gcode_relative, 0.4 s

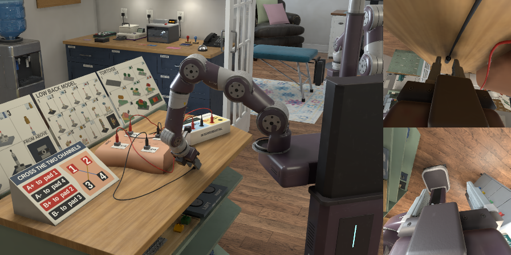R 345 -227 1053, 0 0 -100, 0 -100 0, 94. L 325 396 824, 44 -50 -74, 75 66 1, 30. Base. Camera -1280 808 1600, 91 -23 -35, -24 -97 0

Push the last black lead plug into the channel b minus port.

T1 G91 G1 X-0.5 Y-0.2 Z0.1
T2 G91 G1 X1.4 Y-2.3 Z-8.1 A0.1 B-0.1 C-0.2 S29.6
